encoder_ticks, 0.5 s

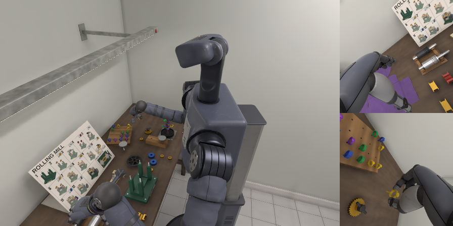R joints -5 31 17 104 -7 -79 9, 409 -574 156, -27 -46 -85, 88 -48 -2, 9, tips 15 29 124, 15 62 126, 7 44 67, -10 41 59, -22 41 54. L joints 16 42 -10 131 43 -91 19, 455 239 289, 0 0 -100, -95 30 0, 96, tips 15 12 123, 21 -106 124, 4 -106 125, -13 -107 122, -28 -104 102. Torso joints 844. Base. Camera 190 622 981, -1 -84 -55, -100 0 1
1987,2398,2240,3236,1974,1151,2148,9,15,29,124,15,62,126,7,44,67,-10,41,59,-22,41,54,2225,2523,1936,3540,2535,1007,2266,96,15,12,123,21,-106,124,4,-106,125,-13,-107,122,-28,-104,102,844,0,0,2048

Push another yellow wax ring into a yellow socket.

1774,2283,2299,3468,1725,1108,2292,0,16,35,123,16,57,124,7,43,67,-10,40,60,-21,40,54,2224,2523,1937,3541,2534,1008,2266,96,15,12,123,21,-106,124,4,-106,125,-13,-107,122,-28,-104,102,844,0,0,2048
